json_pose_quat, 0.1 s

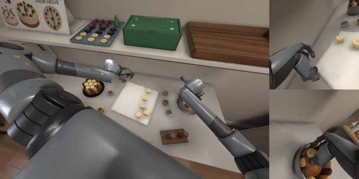R 608 -155 79, -1 0 -100, 75 -67 -1, 23, tips 16 20 124, 26 75 125, 6 44 71, -13 40 63. L 490 320 106, 0 -1 -100, -97 26 0, 19, tips 17 -22 108, 26 -71 109, 6 -44 75, -13 -40 67. Base. Head 30 56. Camera 112 36 659, 48 28 -83, 50 -87 0
{"right": {"position": [0.608, -0.155, 0.079], "rotation": [0.004, -0.912, -0.409, 0.004], "gripper": 0.023, "thumb": [0.016, 0.020, 0.124], "index": [0.026, 0.075, 0.125], "middle": [0.006, 0.044, 0.071], "ring": [-0.013, 0.040, 0.063]}, "left": {"position": [0.490, 0.320, 0.106], "rotation": [0.003, 0.608, -0.794, 0.002], "gripper": 0.019, "thumb": [0.017, -0.022, 0.108], "index": [0.026, -0.071, 0.109], "middle": [0.006, -0.044, 0.075], "ring": [-0.013, -0.040, 0.067]}, "base": [0.000, 0.000, 0.000], "head": [0.525, 0.976]}

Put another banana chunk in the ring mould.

{"right": {"position": [0.607, -0.149, 0.100], "rotation": [0.002, -0.907, -0.421, 0.006], "thumb": [0.017, 0.019, 0.124], "index": [0.026, 0.073, 0.125], "middle": [0.006, 0.044, 0.074], "ring": [-0.013, 0.040, 0.065]}, "left": {"middle": [0.006, -0.044, 0.074], "ring": [-0.013, -0.040, 0.066]}}
